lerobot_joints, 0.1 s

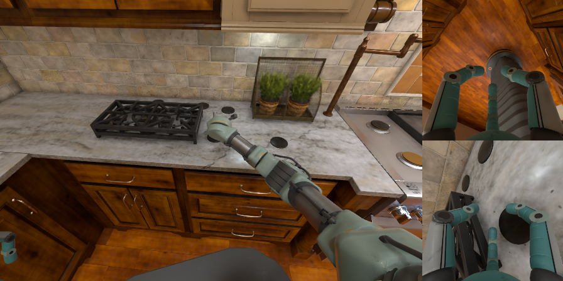R joints 54 17 -46 65 25 -68 -112, 784 -212 55, 80 -15 -58, -57 10 -82, 56, tips 0 -36 147, 31 18 147, -31 18 147. L joints 120 85 -117 137 -122 109 -14, 300 382 148, 1 0 -100, 87 -50 1, 35, tips 0 26 147, 22 -13 146, -22 -13 146. Torso joints 456. Base. Head -14 41. Camera 107 -19 585, 73 -19 -66, -25 -97 0
{"right_j1.pos": 53.8, "right_j2.pos": 16.8, "right_j3.pos": -46.5, "right_j4.pos": 64.6, "right_j5.pos": 24.8, "right_j6.pos": -68.3, "right_j7.pos": -111.5, "right_grip.pos": 39, "right_thumb_x.pos": 0.0, "right_thumb_y.pos": -36.1, "right_thumb_z.pos": 146.6, "right_index_x.pos": 31.3, "right_index_y.pos": 17.7, "right_index_z.pos": 146.8, "right_middle_x.pos": -30.7, "right_middle_y.pos": 18.1, "right_middle_z.pos": 147.0, "left_j1.pos": 120.3, "left_j2.pos": 85.3, "left_j3.pos": -117.2, "left_j4.pos": 137.0, "left_j5.pos": -121.8, "left_j6.pos": 109.2, "left_j7.pos": -14.1, "left_grip.pos": 25, "left_thumb_x.pos": 0.0, "left_thumb_y.pos": 26.0, "left_thumb_z.pos": 146.7, "left_index_x.pos": 22.0, "left_index_y.pos": -12.9, "left_index_z.pos": 146.3, "left_middle_x.pos": -21.9, "left_middle_y.pos": -12.6, "left_middle_z.pos": 146.3, "t1.pos": 456.4, "forward.pos": 0.0, "left.pos": 0.0, "turn_left.pos": 0.0, "pan.pos": -14.3, "tilt.pos": 41.3}

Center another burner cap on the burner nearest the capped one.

{"right_j1.pos": 58.2, "right_j2.pos": 13.0, "right_j3.pos": -49.2, "right_j4.pos": 48.6, "right_j5.pos": 22.4, "right_j6.pos": -55.6, "right_j7.pos": -115.7, "right_grip.pos": 39, "right_thumb_x.pos": 0.0, "right_thumb_y.pos": -36.4, "right_thumb_z.pos": 146.5, "right_index_x.pos": 31.4, "right_index_y.pos": 17.7, "right_index_z.pos": 146.8, "right_middle_x.pos": -30.8, "right_middle_y.pos": 18.2, "right_middle_z.pos": 146.9, "left_j1.pos": 120.3, "left_j2.pos": 85.4, "left_j3.pos": -117.2, "left_j4.pos": 137.1, "left_j5.pos": -121.8, "left_j6.pos": 109.3, "left_j7.pos": -14.1, "left_grip.pos": 25, "left_thumb_x.pos": 0.0, "left_thumb_y.pos": 26.5, "left_thumb_z.pos": 146.1, "left_index_x.pos": 22.6, "left_index_y.pos": -12.9, "left_index_z.pos": 146.4, "left_middle_x.pos": -22.3, "left_middle_y.pos": -12.7, "left_middle_z.pos": 146.4, "t1.pos": 456.3, "forward.pos": -0.1, "left.pos": 0.1, "turn_left.pos": 0.0, "pan.pos": -14.3, "tilt.pos": 41.3}
